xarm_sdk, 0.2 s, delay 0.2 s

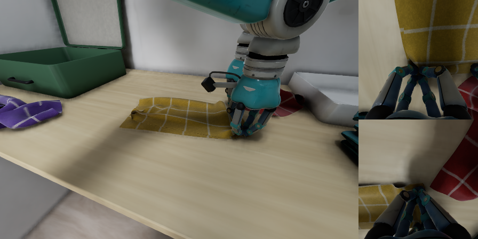R 516 -152 817, 0 0 -100, -82 -57 0, 0, tips 0 -4 125, 6 0 128, 0 4 127, -6 0 127. L 396 -138 816, 1 -6 -100, 82 58 -3, 3, tips 0 12 121, 9 0 121, 0 -5 125, -4 0 127. Base. Head 2 36. Camera 164 3 1009, 81 3 -59, 4 -100 0
right.set_servo_cartesian([516.5, -151.9, 817.3, -179.9, 0.0, -55.2])
right.set_gripper_position(0)
right.move_thumb(0.0, -3.9, 124.7)
right.move_index(5.7, 0.0, 127.6)
right.move_middle(0.0, 3.7, 126.7)
right.move_ring(-6.0, 0.0, 127.2)
left.set_servo_cartesian([396.2, -137.7, 815.9, -178.4, 3.2, 125.2])
left.set_gripper_position(20)
left.move_thumb(0.0, 11.5, 120.8)
left.move_index(9.0, 0.0, 120.7)
left.move_middle(0.0, -4.9, 124.7)
left.move_ring(-4.0, 0.0, 126.7)
base.move(0.0, 0.0, 0.0)
head.move(2.0, 36.0)

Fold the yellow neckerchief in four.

right.set_servo_cartesian([518.4, -146.1, 828.5, -180.1, 0.0, -55.3])
right.move_thumb(0.0, 27.8, 98.4)
right.move_index(-43.0, 0.0, 82.7)
right.move_middle(0.0, -43.3, 82.7)
right.move_ring(39.4, 0.0, 83.6)
left.set_servo_cartesian([396.4, -130.3, 827.6, -178.4, 2.8, 125.3])
left.set_gripper_position(0)
left.move_thumb(0.0, -11.2, 104.0)
left.move_index(-24.0, 0.0, 92.7)
left.move_middle(0.0, 33.1, 84.8)
left.move_ring(40.3, 0.0, 83.9)
